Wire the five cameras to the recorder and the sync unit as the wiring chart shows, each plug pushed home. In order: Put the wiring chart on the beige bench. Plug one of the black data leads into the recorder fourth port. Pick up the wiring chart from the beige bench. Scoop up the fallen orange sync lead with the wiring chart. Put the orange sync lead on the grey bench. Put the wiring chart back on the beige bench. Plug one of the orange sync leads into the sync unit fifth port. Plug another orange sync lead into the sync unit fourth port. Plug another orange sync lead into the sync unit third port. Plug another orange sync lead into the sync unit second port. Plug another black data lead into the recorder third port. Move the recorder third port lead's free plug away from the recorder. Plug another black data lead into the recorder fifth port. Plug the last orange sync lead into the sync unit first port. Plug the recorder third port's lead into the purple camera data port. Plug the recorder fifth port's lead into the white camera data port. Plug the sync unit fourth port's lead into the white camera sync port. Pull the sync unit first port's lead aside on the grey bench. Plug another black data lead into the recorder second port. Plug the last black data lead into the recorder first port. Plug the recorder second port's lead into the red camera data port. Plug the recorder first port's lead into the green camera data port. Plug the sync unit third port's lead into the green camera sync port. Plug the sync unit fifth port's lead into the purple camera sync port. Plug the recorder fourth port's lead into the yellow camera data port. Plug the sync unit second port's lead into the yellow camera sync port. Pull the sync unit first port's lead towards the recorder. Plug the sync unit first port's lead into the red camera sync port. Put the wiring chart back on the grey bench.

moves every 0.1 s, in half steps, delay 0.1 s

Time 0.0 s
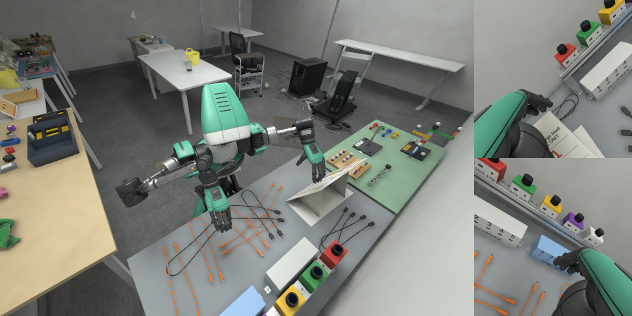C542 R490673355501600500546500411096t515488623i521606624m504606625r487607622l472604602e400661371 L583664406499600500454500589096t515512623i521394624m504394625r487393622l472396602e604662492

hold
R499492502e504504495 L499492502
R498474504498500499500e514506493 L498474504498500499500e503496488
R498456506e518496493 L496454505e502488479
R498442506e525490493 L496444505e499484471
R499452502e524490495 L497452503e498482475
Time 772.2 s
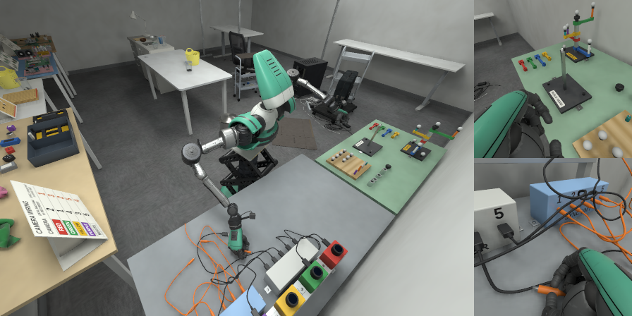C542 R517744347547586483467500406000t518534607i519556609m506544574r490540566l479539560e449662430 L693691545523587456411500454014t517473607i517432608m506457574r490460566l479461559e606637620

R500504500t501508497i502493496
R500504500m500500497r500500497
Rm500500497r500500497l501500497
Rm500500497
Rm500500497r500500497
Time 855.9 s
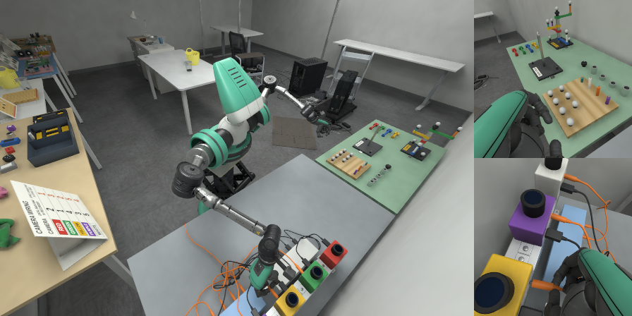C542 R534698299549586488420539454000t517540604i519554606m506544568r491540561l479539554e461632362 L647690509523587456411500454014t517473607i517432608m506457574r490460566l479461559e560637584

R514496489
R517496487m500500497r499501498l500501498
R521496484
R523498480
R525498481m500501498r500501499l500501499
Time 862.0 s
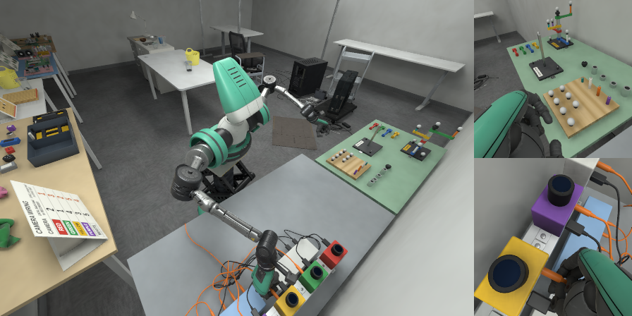C542 R539699300558581505435549442000t514551596i520547608m507547563r490543556l478542551e460636361 L647690510523586456411500454014t517473607i517432608m506457574r490460566l479461559e560637584

hold
hold
R510504487t506509498i504484485
R507504490501496502500t505501503i502493491m500499501r500500502l500499501
R504504492500500503500t502489508i499509499m500497505r500498506l501499502
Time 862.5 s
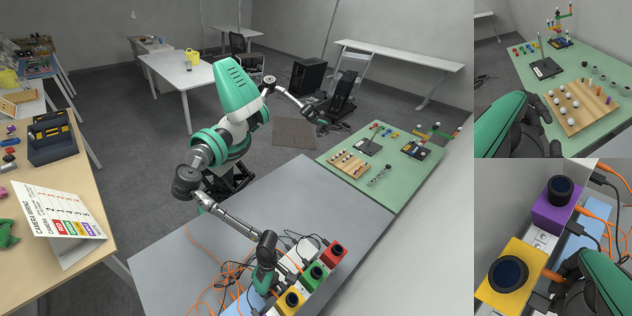C542 R539699299558581504435549442000t514551596i520547608m507547563r490543556l478542551e460636361 L647690510523586456411500454014t517473607i517432608m506457574r490460566l479461559e560637584

R501502494498504504500t502478510i497522501m500497510r500498505l501498507
R496502495498506504500t500476510i497520500m500498507r500498507
R495502496498508507500t502476508i498513499m499500505l500499505
R498504497498510507500t506480504m499501508r500500504l500499503
R499500498496510508500t507484503
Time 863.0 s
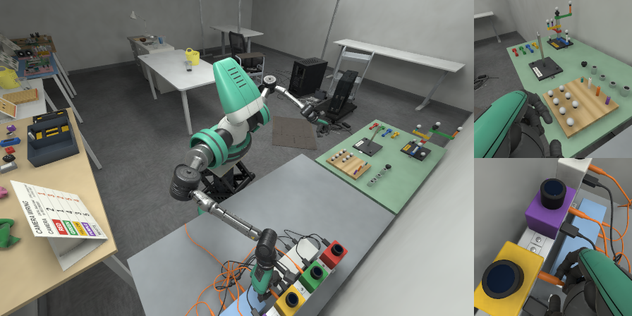C542 R537699299556583499431546445011t513530605i517568608m507543570r490540564l479540558e459635361 L647690509523587456411500454014t517473607i517432608m506457574r490460566l479461559e560637584

R500498500496510505500t508487502m500501507
R501496502496510505500t509491502m500501504
R504494502t509494501
R502488503t509497500m500500502
R499480508t508498500m500500499
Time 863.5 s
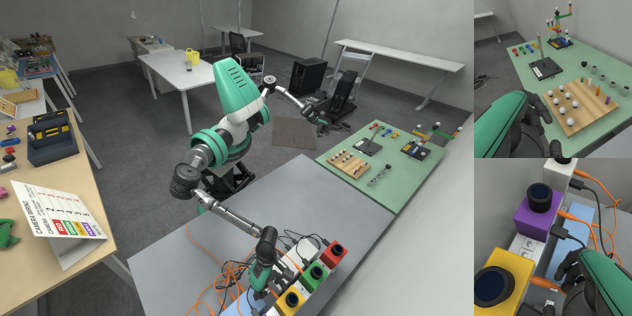C542 R535699299552585493425542449023t515519607i517570608m506544578r490540566l479539560e459634362 L647690509523587456411500454014t517473607i517432608m506457574r490460566l479461559e560637584

R495472516t507499500m500499498
R483472531t500503500
R470474546500500503500t495506499m500499498
R457478563495500506500t494506499m500500498
R451482575491498512500e436518511
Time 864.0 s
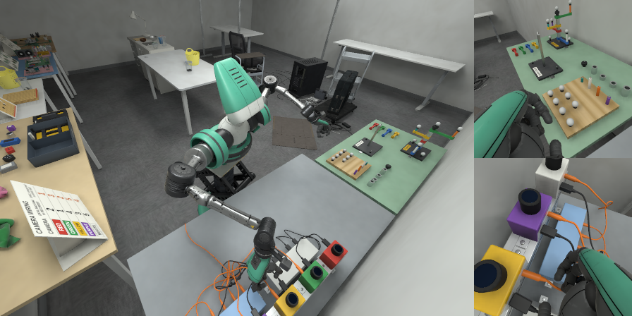C542 R532693305552585493425541449021t521520607i517570608m506543577r490540566l479539560e452633363 L648691509523587456411500454014t517473607i517432608m506457574r490460566l479461559e560637584

R450488583489496516500m500501498e436528511
R448494587489496518500e440536511
R447496588487496520500
R447498586487496520500
R451500575486496518500
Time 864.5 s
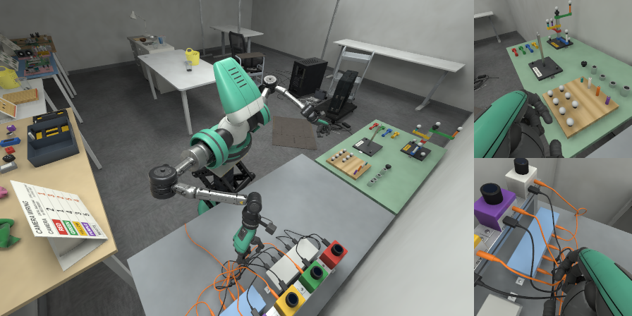C542 R519690325541590485422527444018t517524606i517570608m506544574r490540566l479539560e436640366 L648691509523587456411500454014t517473607i517432608m506457574r490460566l479461559e560637584

R459502562488498517500
R476502538
R491500514498500507500
hold
hold
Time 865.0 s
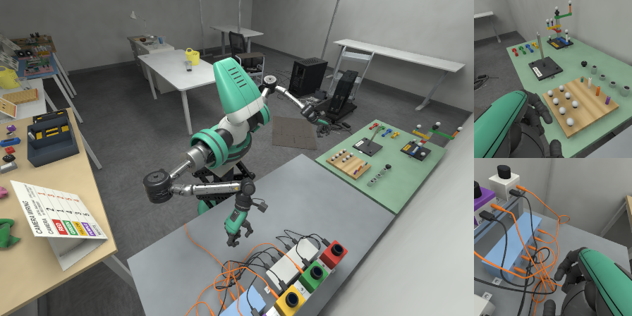C542 R510690337532592478421513441018t517524606i517570608m506544574r490540566l479539560e431647367 L648691509523587456411500454014t517473607i517432608m506457574r490460566l479461559e560637584

hold
R498500501 B499501499
B496505497
B492511494
B487517490
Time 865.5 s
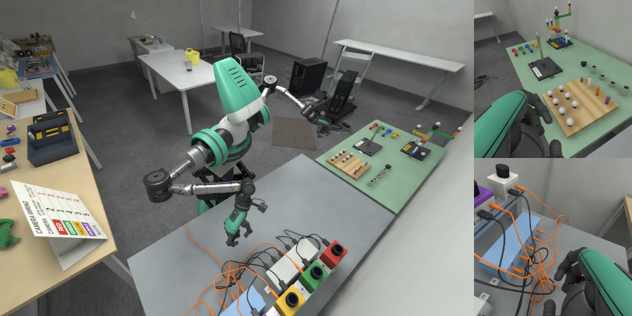C542 R509691338531593478420513441018t517524606i517570608m506544574r490540566l479539560e431647368 L648690509523587456411500454014t517473607i517432608m506457574r490460566l479461559e560637584

B483522487
B479527484
R500498503 B476532481
B473536478
B470539476
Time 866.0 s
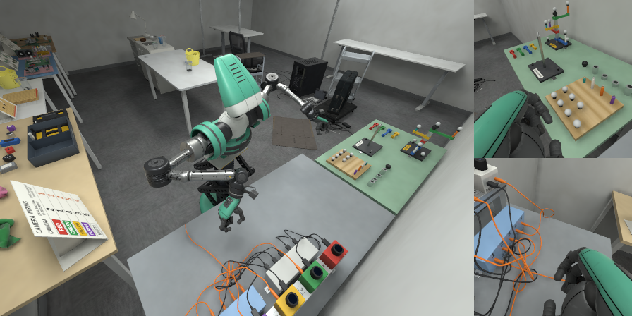C542 R502691353530593477417513445018t517524606i517570608m506544574r490540566l479539560e426647386 L649690517521587455409500459014t517473607i517432608m506457574r490460566l479461559e565637595

B468542475
B467544474
B467545473
B466545473
B467545473
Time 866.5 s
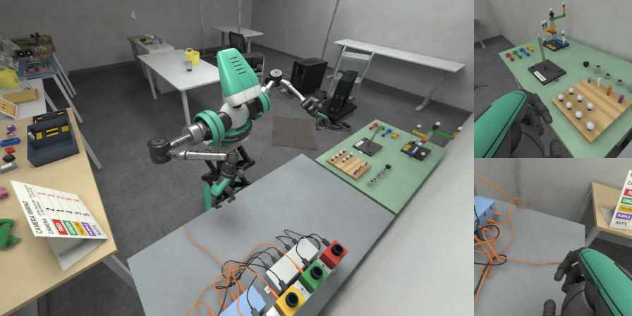C542 R491690380528592474413513453018t517524606i517570608m506544574r490540566l479539560e418647418 L652690530517587453406500467014t517473607i517432608m506457574r490460566l479461559e575637614

B468543474
B470541476
B471537478
B474534480
B478529482
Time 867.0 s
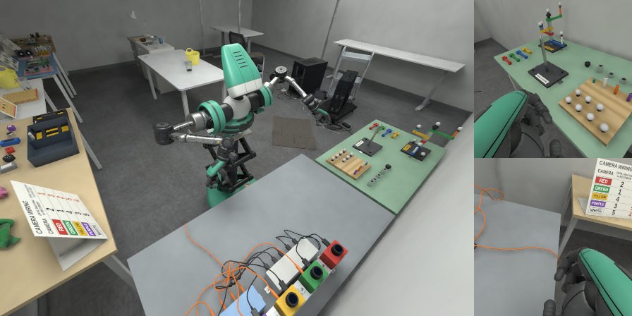C542 R483690406525592471409513461018t517524606i517570608m506544574r490540566l479539560e414647450 L657691541512587452403500475014t517473607i517432608m506457574r490460566l479461559e587637633

B482524486
B486518489
B490513492
B495507495
hold
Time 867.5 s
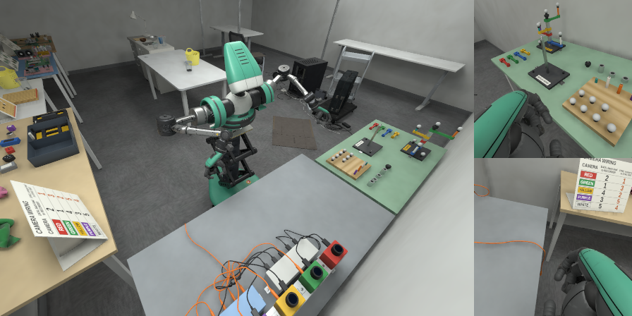C542 R480690418524592470407513464018t517524606i517570608m506544574r490540566l479539560e412647468 L659691547510587451402500480014t517473607i517432608m506457574r490460566l479461559e594637642

hold
hold
hold
hold
R482504481497500500500t500503500i500497500
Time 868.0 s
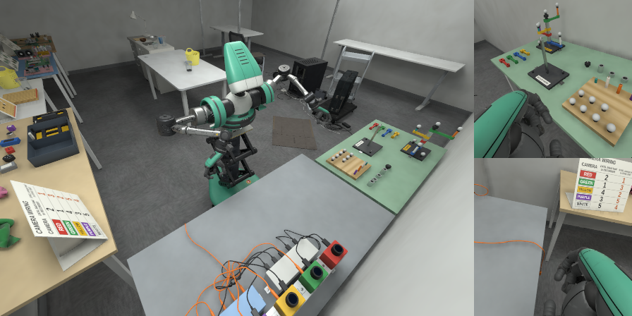C542 R479691418524593471407513465018t517524606i517570608m506544574r490540566l479539560e412647469 L659691546510587451402500480014t517473607i517432608m506457574r490460566l479461559e595637642

R460512457496500502500t500502500i500497499
R443526440493498502500t501509497i502491496m500500498r500500498l500501498
R436538432490498503500t500502500i500498500m500500501r499500500l501500500
R436550432490500503500t500506498i501494498m500500499r500500499l500500499
R438556433490500503500t500497501i499502502m500500501r500500501l500500501e490572527
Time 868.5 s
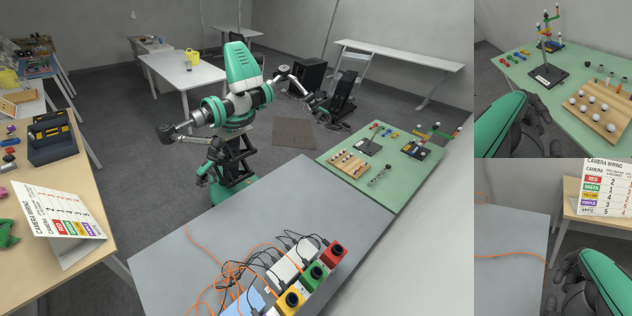C542 R468696406523591467408510463009t517530605i518564606m506544573r490540565l479539559e408663472 L659691546510587451402500480014t517473607i517432608m506457574r490460566l479461559e595637642

R438560436490500503500t500501500i500497500e490552527
R440564437489500504500t500497502i499503502m500500501
R441570438489500504500
R444572441490500503500
R446576445490500503500i500501500
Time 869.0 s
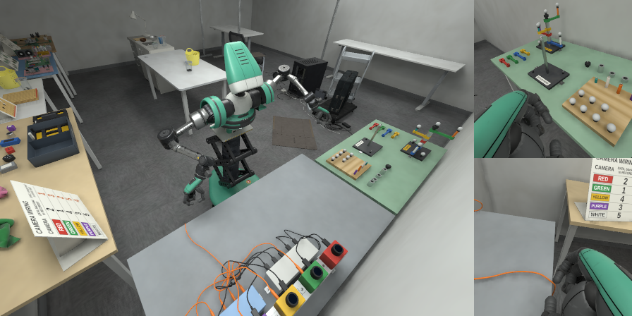C542 R453712390521589460408505462011t517529606i517565608m506544574r490540566l478539560e406676478 L659691546510587451402500480014t517473607i517432608m506457574r490460566l479461559e595637642

R448578449490500503500
R455576454490500503500e501500498
R462570461492500501500
R470560470
R478548479497500500500
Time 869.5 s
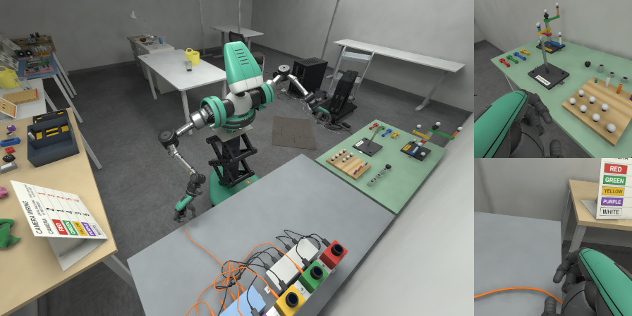C542 R442730378519587455408501462011t517528607i518565608m506544574r490540566l478539560e406678478 L659691546510587451402500480014t517473607i517432608m506457574r490460566l479461559e595637642

R490526487
hold
R500500500
hold
hold
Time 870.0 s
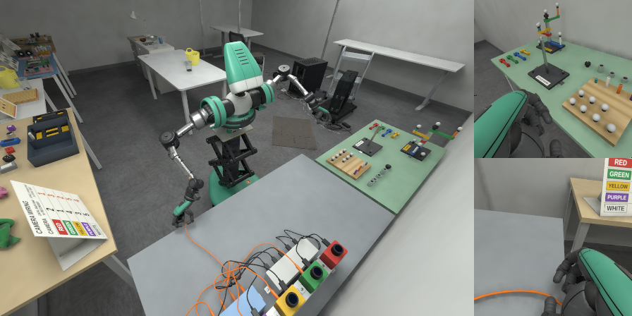C542 R440735376519587454408500462011t517528607i518565608m506544574r490540566l478539560e407679478 L659691546510587451402500480014t517473607i517432608m506457574r490460566l479461559e595637642

R500510497500506500500
R498520496499512502500e512504487
R496524495499512502500
R498522496500508500500
R500520497
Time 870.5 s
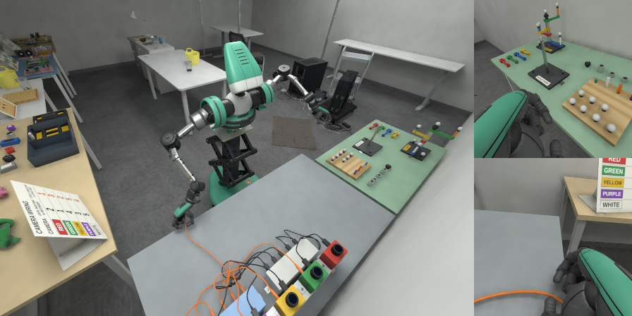C542 R439739375516587452405500468011t517528607i518565608m506544574r490540566l478539560e409680476 L659691546510587451402500480014t517473607i517432608m506457574r490460566l479461559e595637642

R500514500
R500508500
hold
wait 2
Rt500505500i500495500
hold
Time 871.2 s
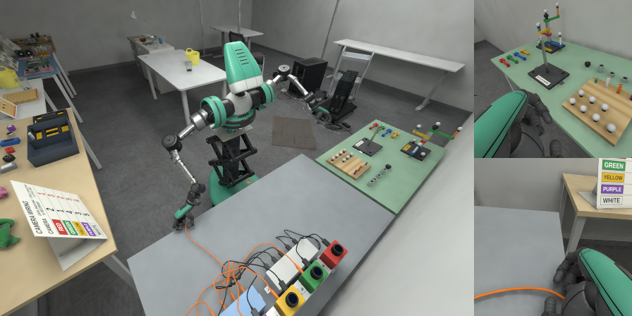C542 R439741375516587453405500469011t517528607i518565608m506544574r490540566l478539560e411683476 L659691546510587451402500480014t517473607i517432608m506457574r490460566l479461559e595637642

Ri500495500
Rt500502500i501495500
Ri501495500
Rt500502500i501495500
Rt500503500i500495500
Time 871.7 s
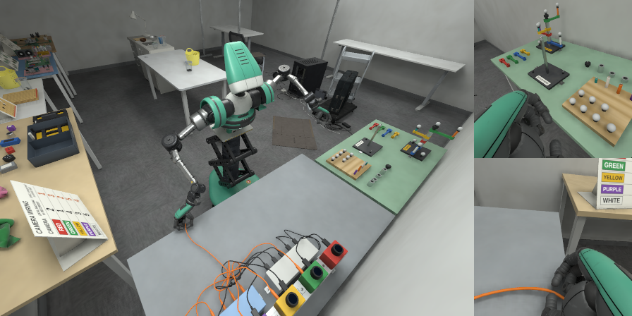C542 R439741375516587453405500469002t517533607i519558608m506544574r490540566l478539560e411683476 L659691546510587451402500480014t517473607i517432608m506457574r490460566l479461559e595637642

Rt500503500i500495500
Rt500503499i500495499
Rt500503500i501495499
Rt500503499i501495498
Rt500505499i501495498
hold
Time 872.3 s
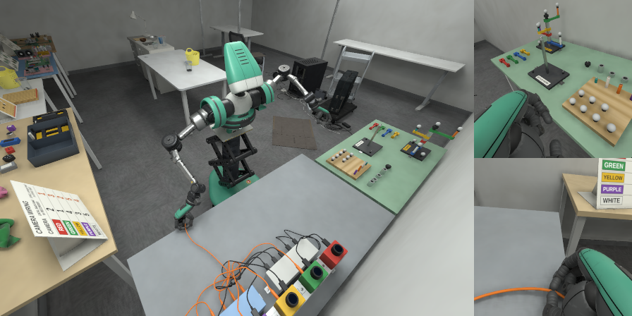C542 R439741375516587453405500469000t518537607i519552609m506544574r490540566l478539560e411683476 L659691546510587451402500480014t517473607i517432608m506457574r490460566l479461559e595637642

Rt500503498i500497498
Rt500506496i501494496m500500498r500500497l501500498
Rt501508495i502492495m500500497
Rm500500497r500500497l501500497
Rm500500497r500500497l501500497
Rm500500497r500500497
Rm500500497r500500497l500500498
Rm500500497r500500497l500500498
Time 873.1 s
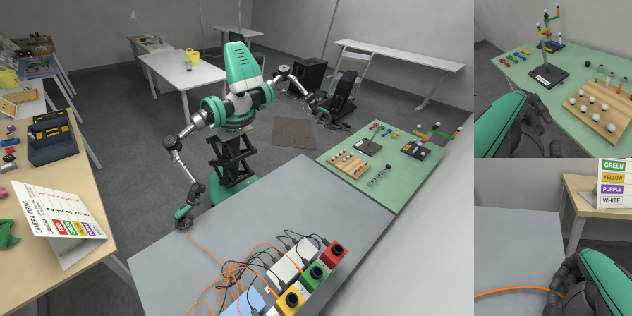C542 R439741375516587453405500469000t518537607i519551608m506544569r490540561l479539555e411683476 L659691546510587451402500480014t517473607i517432608m506457574r490460566l479461559e595637642

Rm500500497l500500498
R500494500m500500497r500501497l500501498
R503486500m500500497l500501498
R504478498500498500500
R505474496500496500500m500501498r500501499l500501499
R508470493l500501499
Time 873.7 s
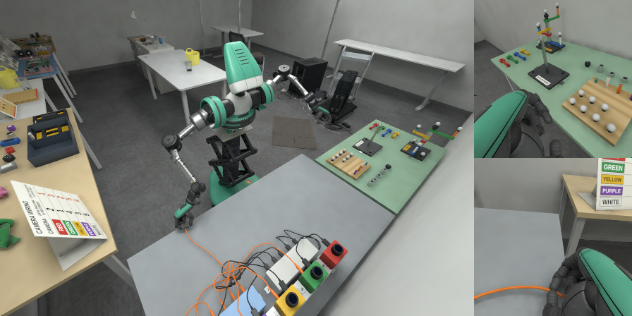C542 R440739375516587453405500469000t518537607i519551608m506544564r490541557l479540552e410682475 L659691546510587451402500480014t517473607i517432608m506457574r490460566l479461559e595637642

R512470491500496500500r499501499
R514472491r499501499
R512476491500498500500
R508484493r500501499
R502492497
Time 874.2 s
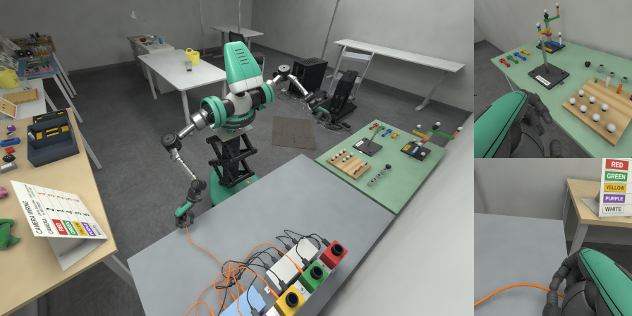C542 R443732373517587453406500466000t518537607i519551608m506545563r490542556l478541551e411680474 L659691546510587451402500480014t517473607i517432608m506457574r490460566l479461559e595637642

hold
hold
hold
hold
R504488498500498500500e500490497
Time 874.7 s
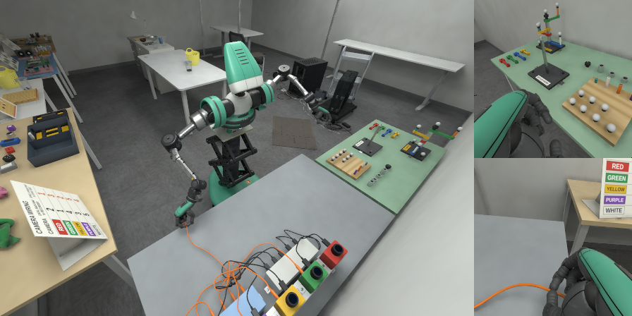C542 R443731372517587453406500466000t518537607i519551608m506545563r490543556l478541551e411680474 L659691546510587451402500480014t517473607i517432608m506457574r490460566l479461559e595637642

R511476496e499484494
R516460492500496500500e502484491
R519454492500496500500
R524442488499496502500
R527440488500496500500
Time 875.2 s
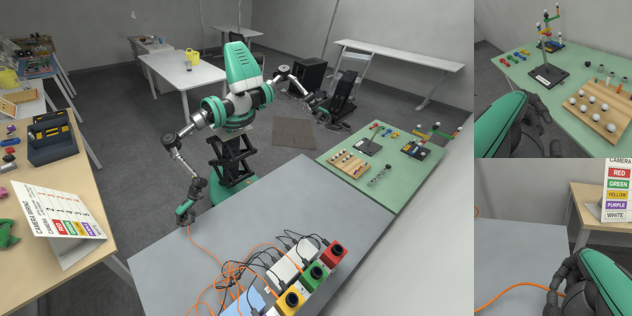C542 R446725371518587453407500464000t518537607i519551608m506545563r490543556l478541551e411678472 L659691546510587451402500480014t517473607i517432608m506457574r490460566l479461559e595637642

R530440487500496500500
R532440487500496500500
R536442485500496500500
R538444486500496500500
R541448486
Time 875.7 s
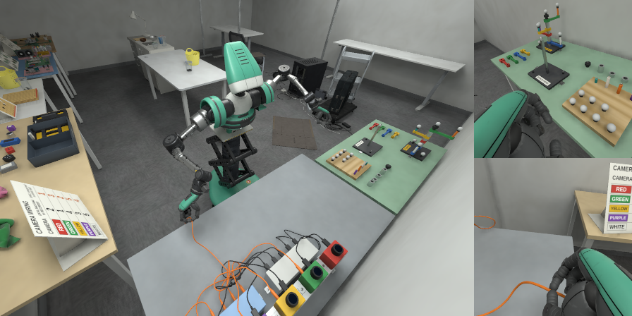C542 R453710368519587454408500461000t518537607i519551608m506545563r490543556l478541551e416679468 L659691546510587451402500480014t517473607i517432608m506457574r490460566l479461559e595637642

R544448488500498500500
R548450486500498500500
R550454487
R552458487498498499500
R554462488498496499500
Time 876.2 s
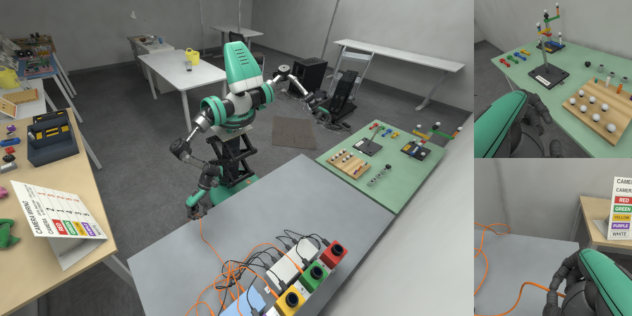C542 R464698364520587455409500459000t518537607i519551608m506545563r490543556l478541551e428682461 L659691546510587451402500480014t517473607i517432608m506457574r490460566l479461559e595637642

R557464488
R558468489499498502500
R561472488499498502500
R563478490
R566480489498498499500
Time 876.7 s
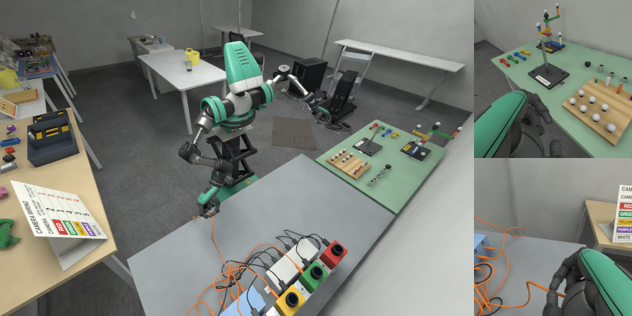C542 R479689361521587455410499457000t518537607i519551608m506545563r490543556l478541551e441682455 L659691546510587451402500480014t517473607i517432608m506457574r490460566l479461559e595637642

R567484490498498499500e553486482
R566490492500496500500
R565492494
R560494493
R554494495498498499500
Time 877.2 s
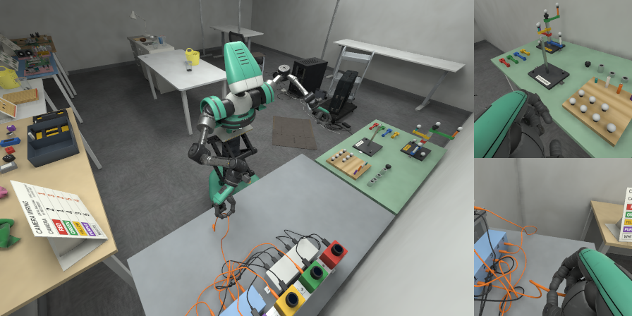C542 R495686359522587455411500455000t518537607i519551608m506545563r490543556l478541551e455679451 L659691546510587451402500480014t517473607i517432608m506457574r490460566l479461559e595637642

R541496496
R530498497500498500500
R517498498
hold
hold
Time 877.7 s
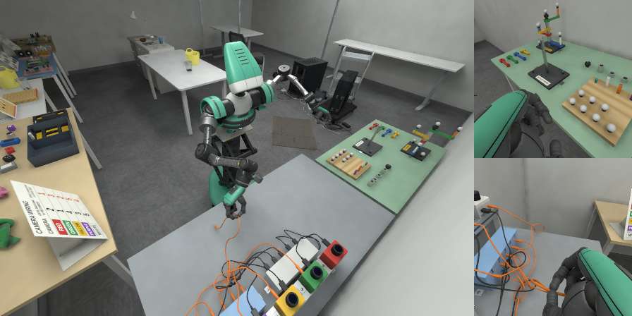C542 R505685358523587456411500454000t518537607i519551608m506545563r490543556l478541551e464678450 L659691546510587451402500480014t517473607i517432608m506457574r490460566l479461559e595637642

hold
hold
R508508506
R519516512500502500500
R532526517
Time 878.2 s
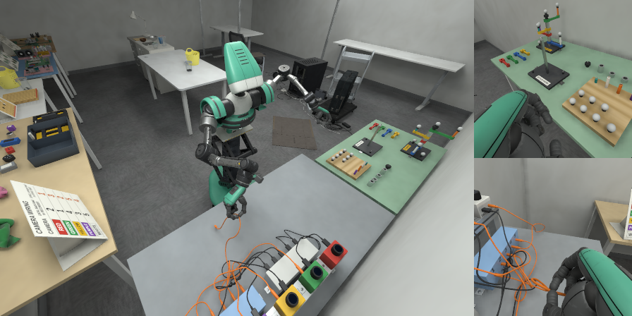C542 R506686358523587455411500454000t518537607i519551608m506545563r490543556l478541551e464678450 L659691546510587451402500480014t517473607i517432608m506457574r490460566l479461559e595637642

R540532520500502500500
R548542526500504500500
R553548530
R555554534500504500500
R552554534
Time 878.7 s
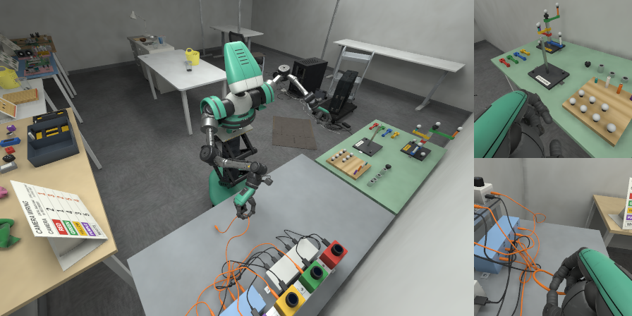C542 R517696364522587455410500456000t518537607i519551608m506545563r490543556l478541551e469683451 L659691546510587451402500480014t517473607i517432608m506457574r490460566l479461559e595637642

R549558534e520522513
R545560534
R542562534501500498500
R541566536
R536566535
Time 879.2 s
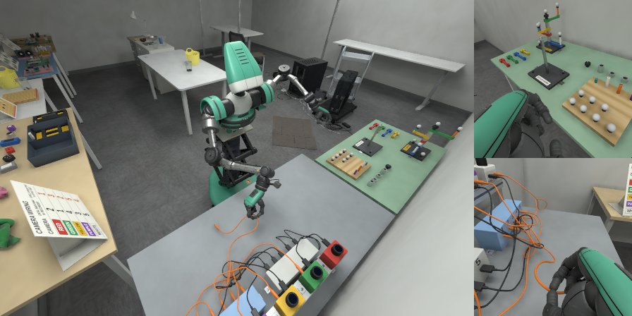C542 R529711373522586455410500457000t518538607i519551608m506545563r490543556l478541551e475689455 L659691546510587451402500480014t517473607i517432608m506457574r490460566l479461559e595637642

R532568534
R528570533
R526572535
R522572531e507524518
R520570530e508522516
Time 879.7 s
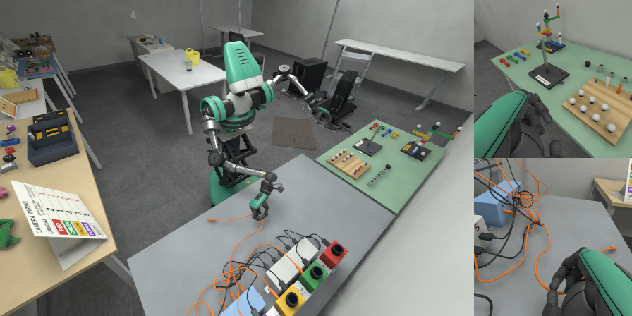C542 R536729381522587455410500457000t518538607i519551608m506545563r490543556l478541551e478697460 L659691546510587451402500480014t517473607i517432608m506457574r490460566l479461559e595637642

R515562524e506518515
R510552520
R508538513
R504530511
R504516505
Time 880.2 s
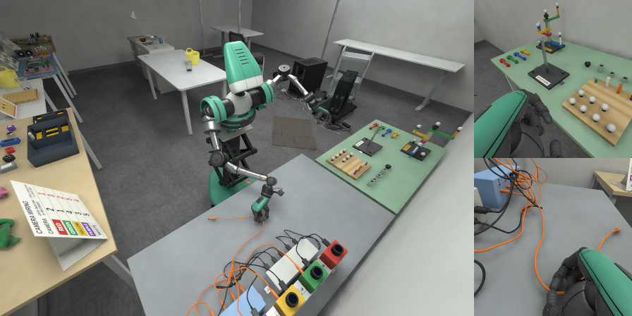C542 R539742386521587455410500457000t518538607i519551608m506545563r490543556l478541551e480701464 L659691546510587451402500480014t517473607i517432608m506457574r490460566l479461559e595637642

hold
hold
hold
hold
hold
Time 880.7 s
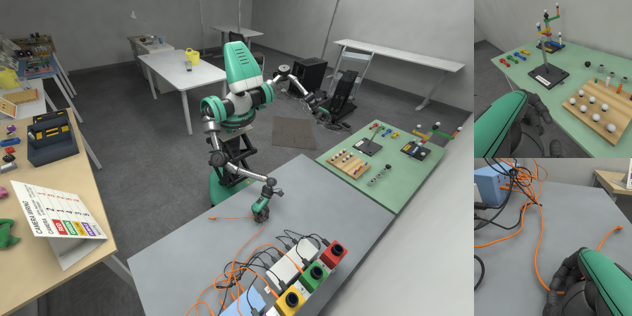C542 R540744387522587455410500457000t518538607i519551608m506545563r490543556l478541551e480702464 L659691546510587451402500480014t517473607i517432608m506457574r490460566l479461559e595637642

hold
hold
R510498503500496500500
R524498505499490502500
R534498505499486502500
